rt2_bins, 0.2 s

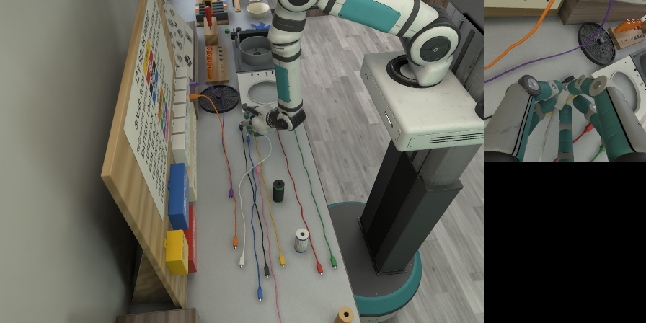R 499 -200 146, 47 -63 -61, -88 -42 -24, 22, tips 0 -19 147, 18 -6 146, 11 15 147, -11 17 147, -19 -7 147. Base. Camera 561 767 1059, -1 -65 -76, -100 8 -5

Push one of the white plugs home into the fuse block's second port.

0 134 153 127 129 128 157 224 128 128 128 128 128 128 128 128 128 128 127 128 128 128 128 128 128 128
